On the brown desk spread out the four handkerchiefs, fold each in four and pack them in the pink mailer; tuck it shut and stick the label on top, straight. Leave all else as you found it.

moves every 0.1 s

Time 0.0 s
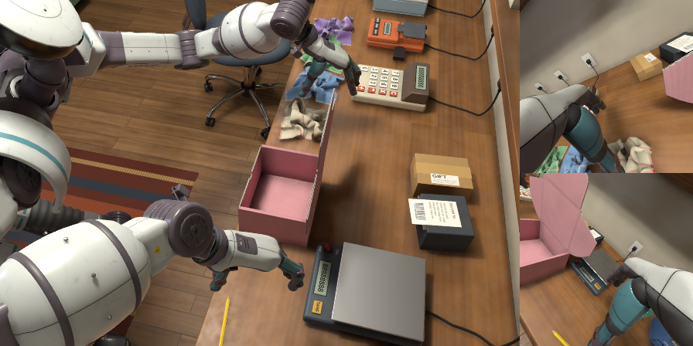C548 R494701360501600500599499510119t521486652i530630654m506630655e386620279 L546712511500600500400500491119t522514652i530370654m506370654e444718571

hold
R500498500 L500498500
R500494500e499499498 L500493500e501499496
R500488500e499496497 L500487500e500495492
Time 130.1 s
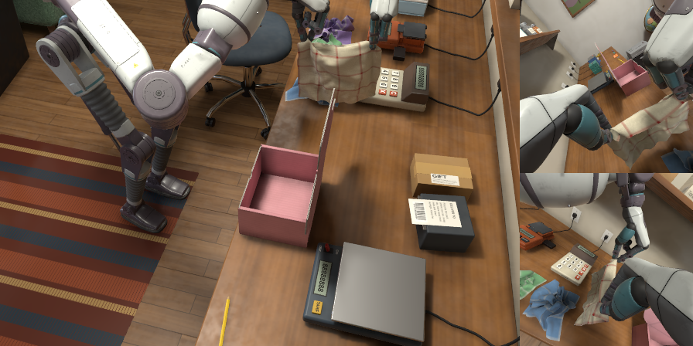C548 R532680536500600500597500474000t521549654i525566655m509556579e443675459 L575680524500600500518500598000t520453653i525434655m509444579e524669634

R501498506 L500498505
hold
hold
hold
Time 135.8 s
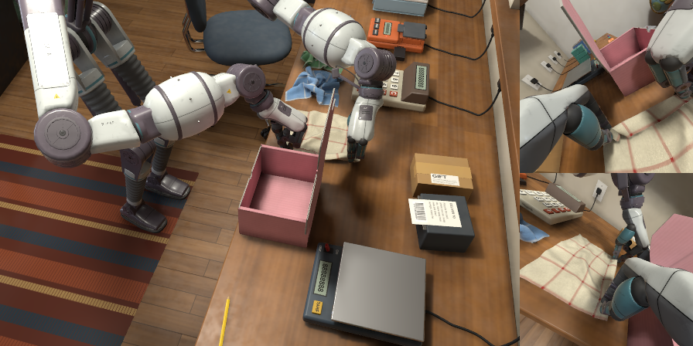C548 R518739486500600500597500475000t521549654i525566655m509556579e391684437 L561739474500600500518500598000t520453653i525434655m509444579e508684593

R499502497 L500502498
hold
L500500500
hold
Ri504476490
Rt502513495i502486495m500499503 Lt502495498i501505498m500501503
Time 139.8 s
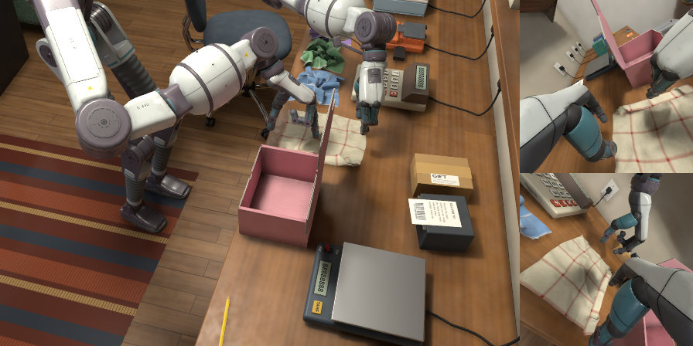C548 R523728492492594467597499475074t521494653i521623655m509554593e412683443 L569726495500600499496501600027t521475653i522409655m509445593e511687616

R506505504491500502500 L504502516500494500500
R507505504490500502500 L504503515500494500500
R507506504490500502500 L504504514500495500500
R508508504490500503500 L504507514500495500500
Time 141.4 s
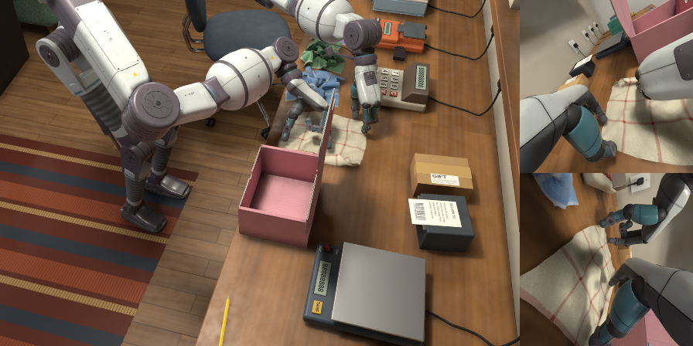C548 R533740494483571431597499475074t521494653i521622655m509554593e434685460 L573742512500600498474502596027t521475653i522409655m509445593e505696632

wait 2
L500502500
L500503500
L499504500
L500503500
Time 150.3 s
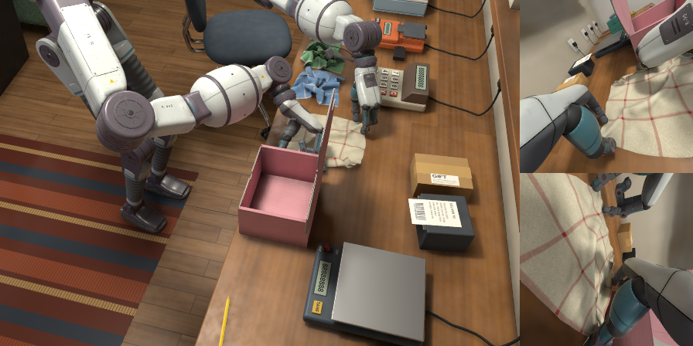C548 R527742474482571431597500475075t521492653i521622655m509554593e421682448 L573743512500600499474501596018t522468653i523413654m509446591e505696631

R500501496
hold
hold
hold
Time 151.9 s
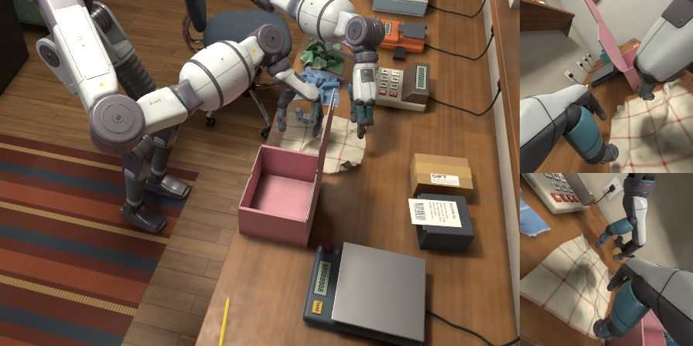C548 R526728495491593464597499474043t521515653i521604655m509554593e417682445 L566729494501598481495519598038t521482654i522402655m509445593e506695623

R501503525516500496500t500503500i500496500e491511503 L491502481496503500500
R502506525516500496500t500502500i500496500e490512504 L492502483496502500500
R502508523514500496500i500496500e490511504 L494503485496502500500
R502509519512500497500t500504500i500495500m500500499 L495504489497502500500
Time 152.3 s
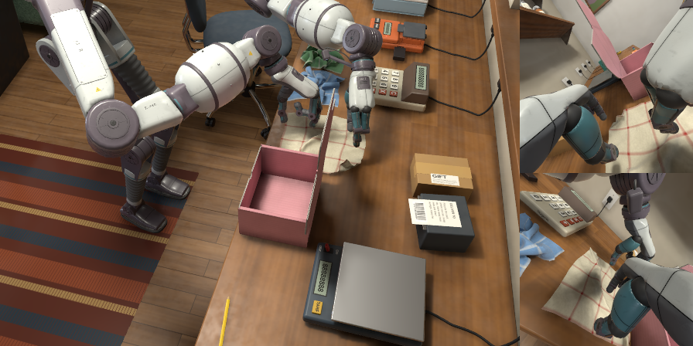C548 R527730505497599484596499474039t522517653i521599655m509554593e414687447 L563730487500597476499524597038t521482654i522402655m509445593e504697619

R502507514509500498500t499500500i500499500m499500500 L496502492498501500500
R501505508506500498500t500503500i500496500m500500499 L497502495498500500500
R501502504t500499500i500500499m500500501
Ri500501500
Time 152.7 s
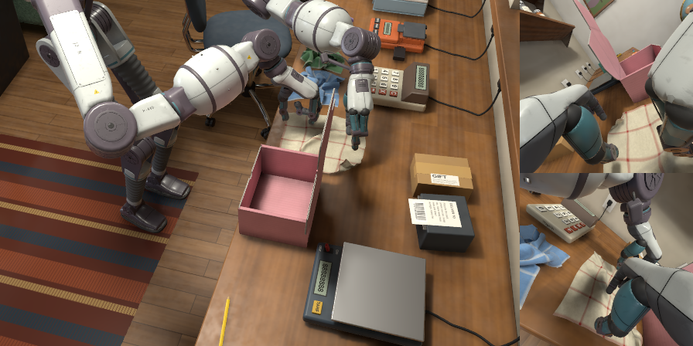C548 R528732509499600491596499474036t521519653i521597654m508554593e412689448 L562731485500597474499526597038t521482654i522402655m509445593e503698618

Ri500502500 L500500500
hold
Rt500498500i500501500
R500501500 L499501498500501500500
R500503500501500500500 L499503496
R501506500502499500500 L498506492501502500500
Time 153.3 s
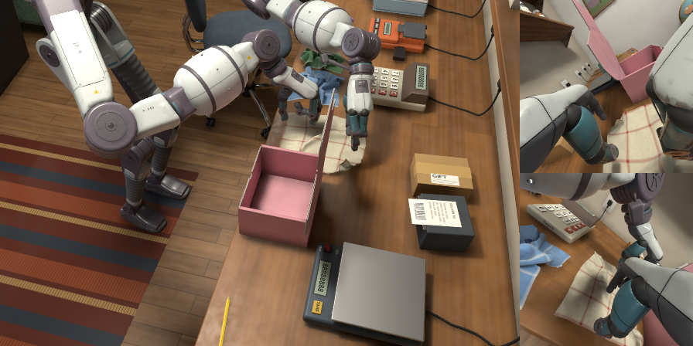C548 R528733509499600491596499474040t521516653i521599655m508554593e411689449 L561731484500596474500526596038t521482654i522402655m509445593e503697617

R502508499502499499500 L497508489502502500500
R502510499502500499500 L496509485502503500500
R501511500503500499500 L495511484502503499500
R502511500503500499500 L495511483502503499500
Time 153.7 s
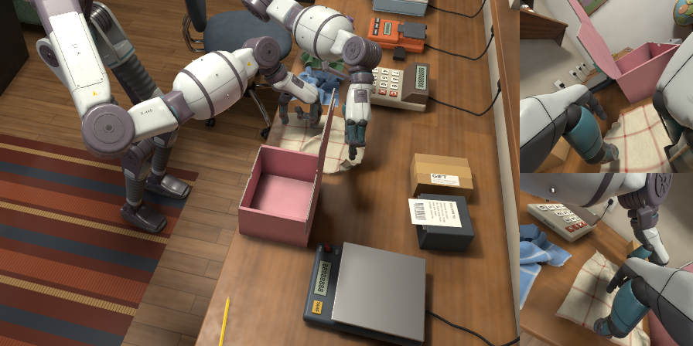C548 R528736509500600495597499474040t521516653i521599655m508554593e410691449 L560735479499597476504524597038t521482654i522402655m509445593e503696610

R502511500503500499500 L495511483502503500500
R502510500503500500500 L496510485502503500500
R501509500503500500500 L496509487
R501506500 L497506491501501500500
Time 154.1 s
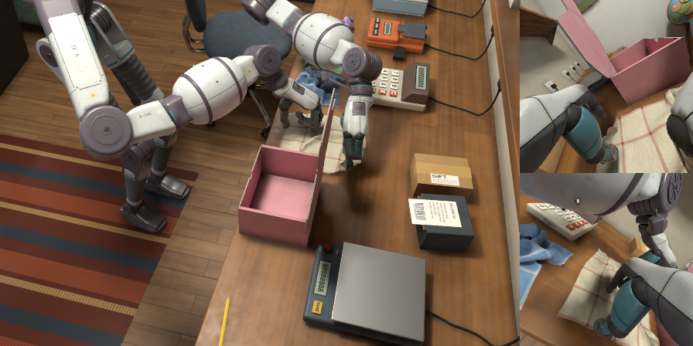C548 R529741509500600499597499474040t521516653i521599655m508554593e408693450 L558740472498598479508521597038t521482654i522402655m509445593e502694603

R500504501501500499500 L498504495
L500501498500501500500
R500501500
hold
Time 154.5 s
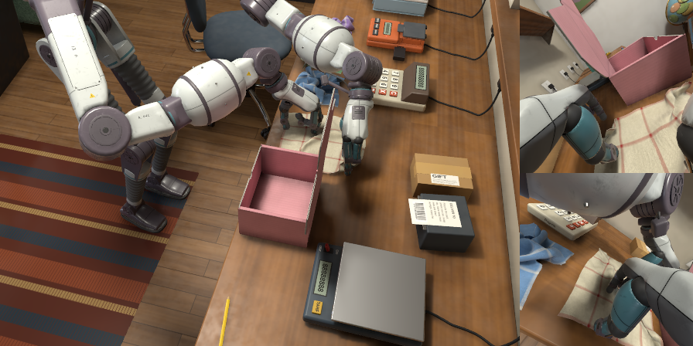C548 R530742509501600500597499474040t521516653i521599655m508554593e407693450 L557741471498598479509521597038t521482654i522402655m509445593e502694601

L500500500
hold
hold
R500501500
R500503500
R500504500
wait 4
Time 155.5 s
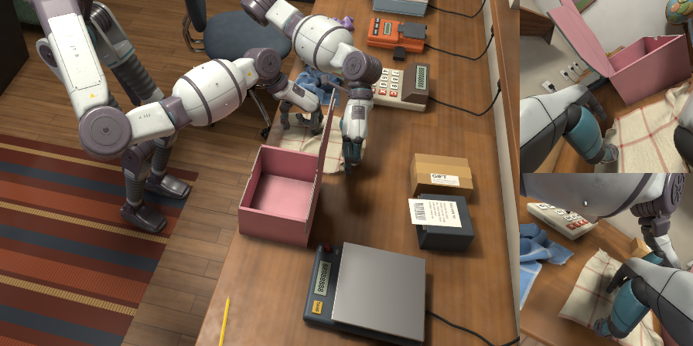C548 R530742509501600500597499474040t521516653i521599655m508554593e408693450 L557741471498598479509521597038t521482654i522402655m509445593e502694601

R500503500
Rt500501500i500501500
hold
Rt501501500
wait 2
L501500498
L501500497
L502500495
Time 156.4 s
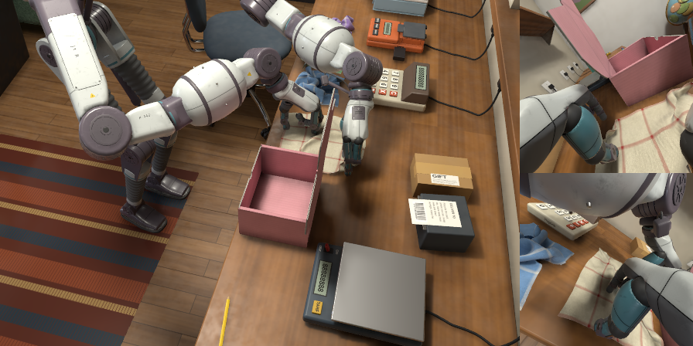C548 R530742509501600500597499474040t521516653i521600655m508554593e408693450 L557741470498598479509521597038t521482654i522402655m509445593e502694600

L503501495
L503501494
L502500494
Rt502501500 L502500494
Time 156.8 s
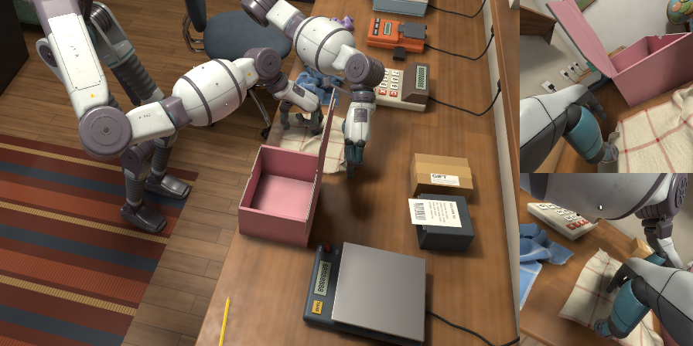C548 R530742509501600500597499474040t521516653i521600655m508554593e408693450 L558740468498598479509521597038t521482654i522402655m509445593e503692597

L502501495
L502501495
L502500494
L503500494
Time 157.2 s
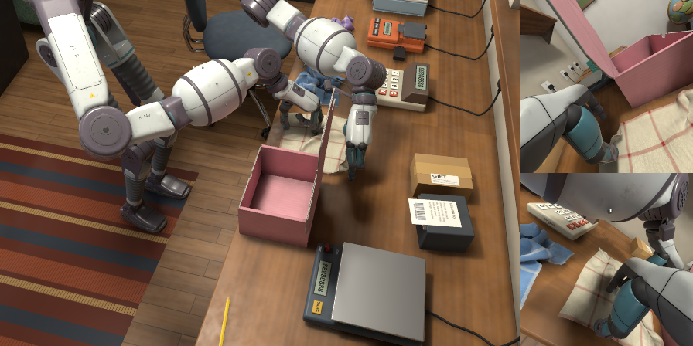C548 R530742509501600500597499474040t521516653i521600655m508554593e408693450 L559741465498598480509521597038t521482654i522402655m509445593e503691595

L503500494
L502500494
L502501495
L502500495
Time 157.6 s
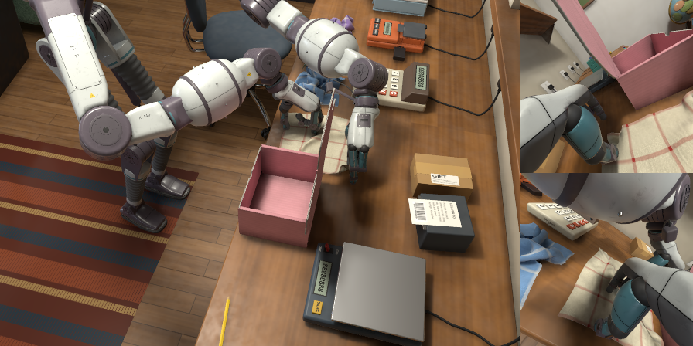C548 R530742509501600500597499475040t521516653i521600655m508554593e408693450 L560741463498598479509521597038t521482654i522402655m509445593e503689591

L502500494
L502501494
L503501494
L503500494
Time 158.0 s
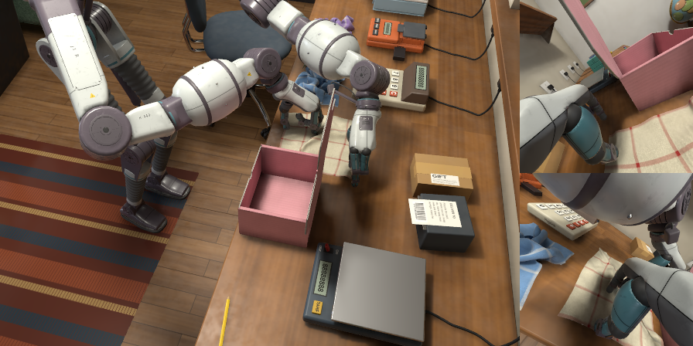C548 R530742509501600500597499475040t521516653i521600655m508554593e408693450 L561741461498598480509521597038t521482654i522402655m509445593e503688588

L502500494
Rt502502499 L502500495
L503500495
Rt501502500 L503500494
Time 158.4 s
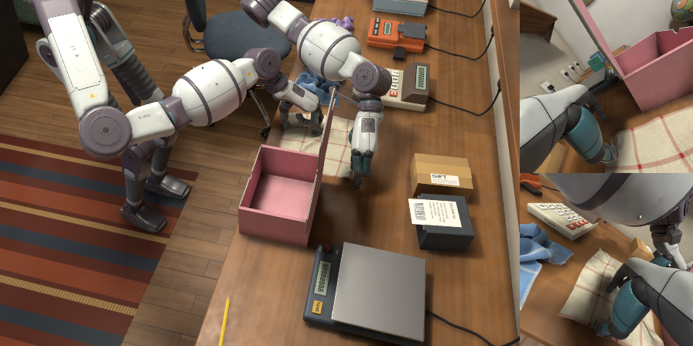C548 R530742509501600500597499474039t523517652i521600654m508554593e407693450 L562741458498598479509521597038t521482654i522402655m509445593e503686585

L502501494
R499503500t500500501 L502501494
L502500495
Rt499499500 L502500495
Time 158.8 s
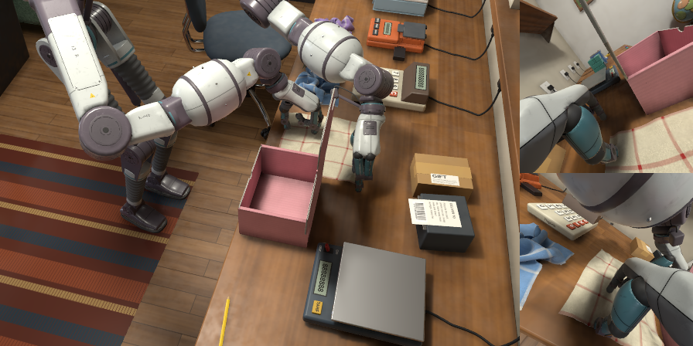C548 R530742509501600500597499474038t523518653i521600655m508554593e407693450 L562741456498598479509521597038t521482654i522402655m509445593e503684582

Rt500498500 L502501494
L502501494
Rt500497500 L502500494500499500500
L503500495
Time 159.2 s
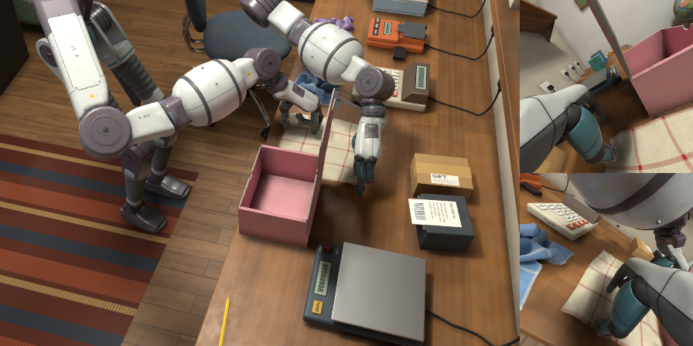C548 R530742509501600500597499474039t522517653i521600655m508554593e407693450 L563741454498598479508521598038t521482654i522402655m509445593e502682579

Rt500497501 L503500494
Rt501497501i500499500 L502500494
L502500494e503492494
L502501494e503492495
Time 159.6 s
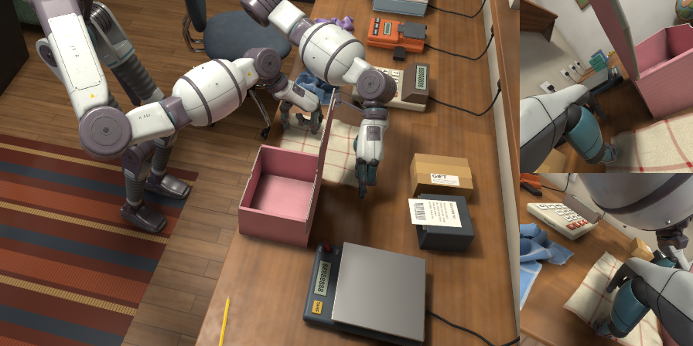C548 R530742509501600500597499474039t523517653i521599655m508554593e407693450 L564741451498598479508521598038t522482654i522402655m509445593e503679576

L503500495e503492495
Rt501497500 L502500496e502493496
L502500498e502495498
Le500498499
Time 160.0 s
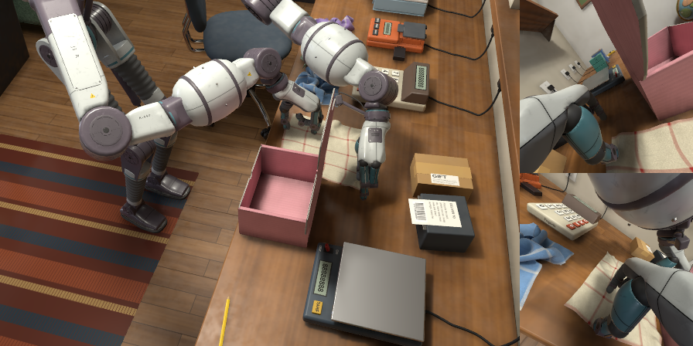C548 R530742509501600500597499474040t523517653i521599655m508554593e408693450 L565741450498598479508521598039t522483654i522402655m509445593e504676574

Lt499500499
Rt502497500
hold
Rt502496500i500501500
R500500500t501493500i500505500 L500497500t499503500i499496500
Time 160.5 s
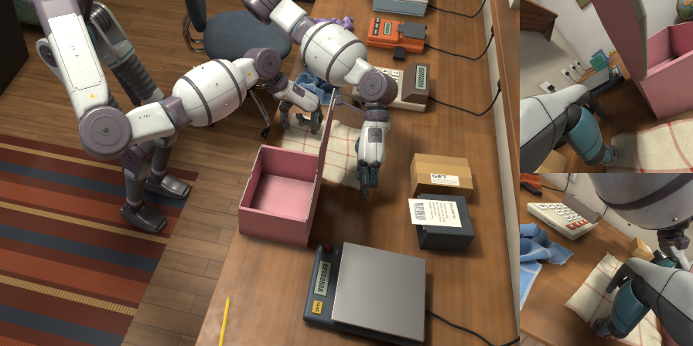C548 R530742509501600500597499474040t523516653i521599655m508554593e407693450 L565741450498598479508521598039t522483653i522402655m509445593e504676574

R499496500t501492500 L500493500t499505500i499495499e505497505
R500489500500498500500 L501487500t499505500e508494507
R500483500500496500500t498501500i500501500 L501482500500501500500t500502501i500498500e509492507
R500482499500493499500t498503500i500499500 L499482503501502500500
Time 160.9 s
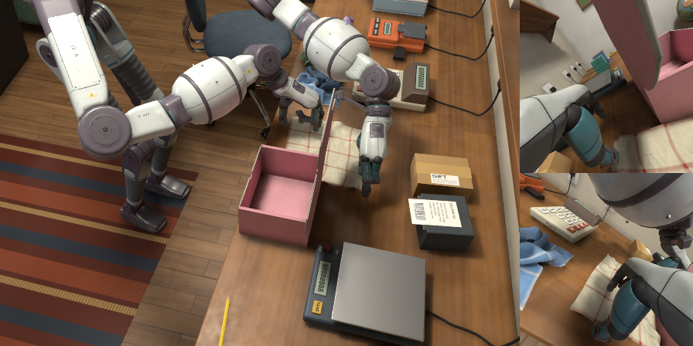C548 R529738509501600500597499477050t524509653i521604655m508554593e408691448 L565736450499598480508521598047t521488653i521397654m509445593e506674576

R498485498500488500500t498504500 L500486506503502500500
R496487497500485500500t499502500 L502487512504502500500
R495488497500484500500 L502488516504503500500
R493490496501484500500 L503491523504503500500
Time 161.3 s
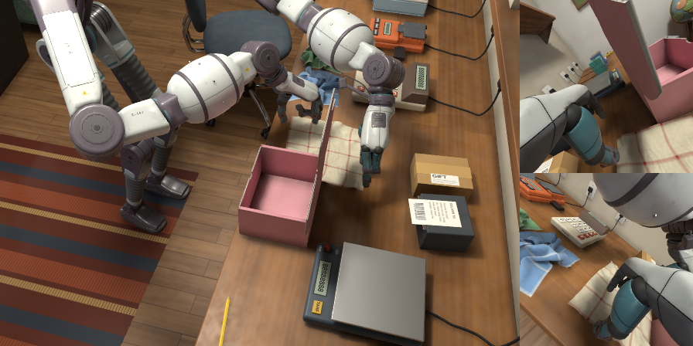C548 R528732508502600499600498497046t522512653i521603655m508554593e406686443 L565730454499599485512516598046t521488654i521396655m509445593e510673581

R492492495501485500500 L503492528504502500500
R490494494501485500500 L504493534504502500500
R488495494500484500500e490481484 L504494538504502500500
R488496493500485500500 L505496539504502500500
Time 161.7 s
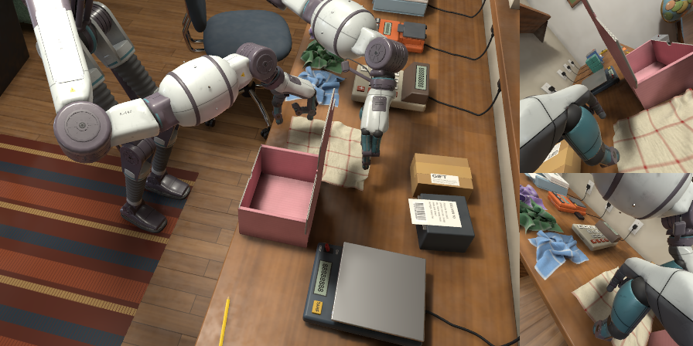C548 R524729506502600499598498519046t522512653i521603655m508554593e401679436 L567727468499600490515510598046t521488654i521397655m509445593e514675593

R489497494501487501500 L504498537504502500500
R491499495501490501500 L503500530
R494500496501494500500 L503500520502501501500
R496501498500497500500 L502501511
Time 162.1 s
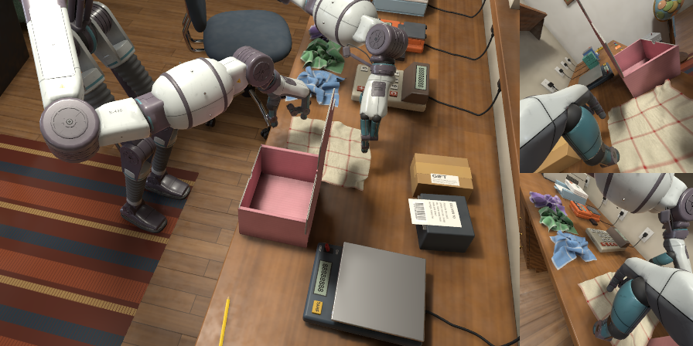C548 R520728504502600500594498534046t522512653i521603655m508554593e398674433 L569726481500600494517506598046t521488654i521397655m509445593e516676604

L501500503
hold
hold
R501500499500498500500
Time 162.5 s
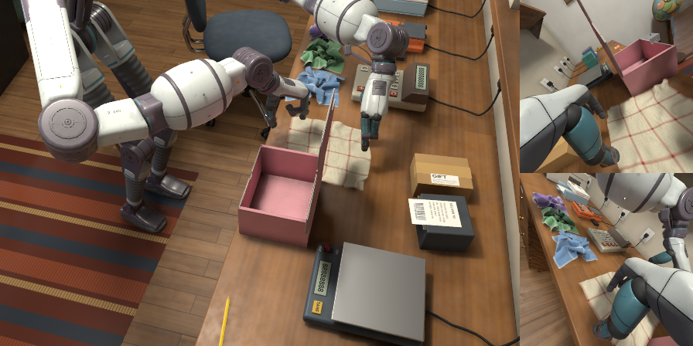C548 R520728504502600500594498535046t522512653i521603655m508554593e398674432 L569726482499600495517506598046t521488654i521397655m509445593e516676604

R501500498500496500500 L501500499500501500500
R501500496500493501500 L502501498501502500500
R501501495501490501500 L502501497
R501502494501487500500 L502502496501502499500
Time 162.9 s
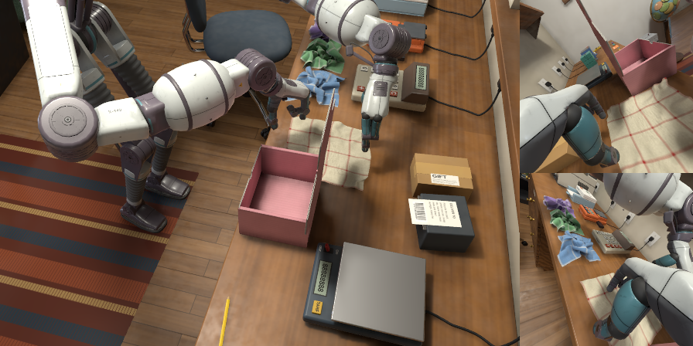C548 R520728503501600500590499544046t522512653i521603655m508554593e398672431 L570727482499600495519505598046t521488654i521397655m509445593e517675602

R501502494501485500500 L502504497501502499500
R502502494500484500500 L502506497501502500500
R502503494500484500500 L502507497501502500500
R502505494500485501500 L502508497501503500500
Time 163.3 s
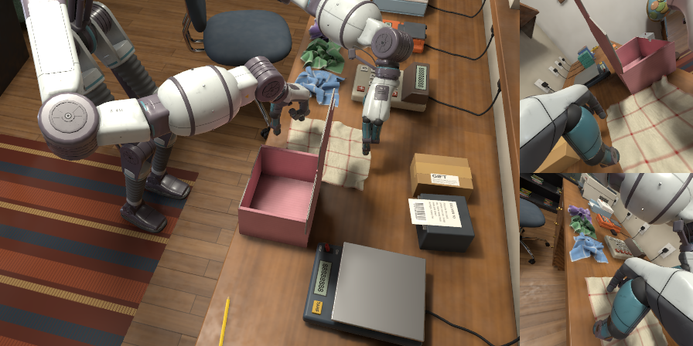C548 R520730501502600501577498563046t522512653i521603655m508554593e400669430 L571729480499600497522503598046t521488654i521397655m509445593e516674598

R502504493501485501500 L502509498501503499500
R502505494501484501500 L502510498502502499500
R502507494500484500500e511497502 L501511499502502500500
R502508495500484500500 L500511499501502500500
